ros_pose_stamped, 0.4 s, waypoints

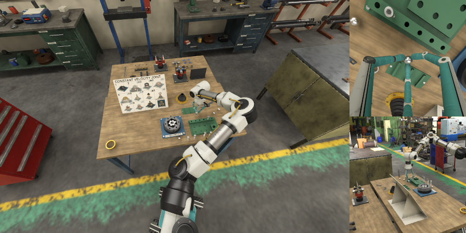R 20 -772 56, 0 -1 -100, 91 42 -1, 17, tips 0 -14 199, 14 8 199, -13 8 199. Base. Head -76 56. Camera 45 -82 986, 14 -54 -83, -97 -24 0
pose: {position: {x: 0.0196, y: -0.7717, z: 0.0559}, orientation: {x: 0.539, y: 0.842, z: -0.004, w: 0.000}}
gripper: {position: 0.0171}
thumb: {thumb_x: 0.0000, thumb_y: -0.0138, thumb_z: 0.1988}
index: {index_x: 0.0136, index_y: 0.0077, index_z: 0.1989}
middle: {middle_x: -0.0133, middle_y: 0.0079, middle_z: 0.1988}
base: {forward: 0.0000, left: 0.0000, turn_left: 0.000}
head: {pan: -1.325, tilt: 0.977}

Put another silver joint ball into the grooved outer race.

pose: {position: {x: 0.1600, y: -0.6790, z: 0.0969}, orientation: {x: 0.539, y: 0.842, z: -0.001, w: 0.000}}
gripper: {position: 0.0027}
thumb: {thumb_x: 0.0000, thumb_y: -0.0050, thumb_z: 0.1959}
index: {index_x: 0.0015, index_y: 0.0001, index_z: 0.1940}
middle: {middle_x: -0.0024, middle_y: 0.0012, middle_z: 0.1947}
